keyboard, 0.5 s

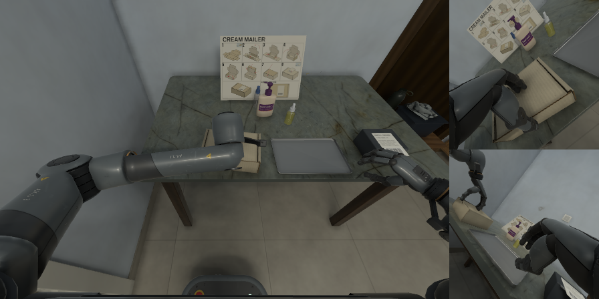R 453 481 326, -42 72 56, -40 -69 60, 30, tips 16 24 123, 26 70 125, 6 70 125, -15 71 121. L 35 495 413, -1 100 -2, -13 -3 -99, 75, tips 17 -1 123, 28 -90 125, 6 -93 125, -17 -93 121. Base. Head 0 50. Camera 1331, 0 77 64, 100 0 0

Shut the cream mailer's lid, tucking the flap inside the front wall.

R> d120 r8 s4 i4 e15 j10 L> a1 f9 x1
